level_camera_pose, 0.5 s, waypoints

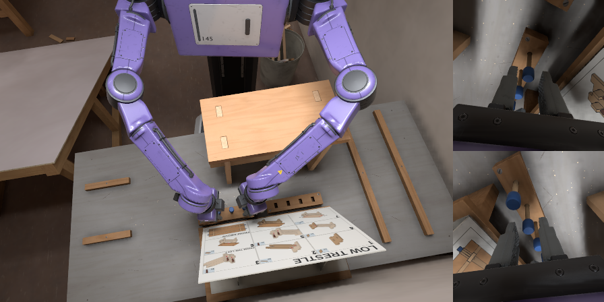R -65 930 176, 22 98 -1, 5 0 100, 32. L 26 929 189, -21 98 -8, 36 0 -93, 33. Base. Camera 1031, -4 92 39, 100 4 0
R484733294522598499505500600032 L506732297479598492536500407033 B500500500

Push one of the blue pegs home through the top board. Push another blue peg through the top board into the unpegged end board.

R484734294522598499505500600032 L507734297479597492536500407033
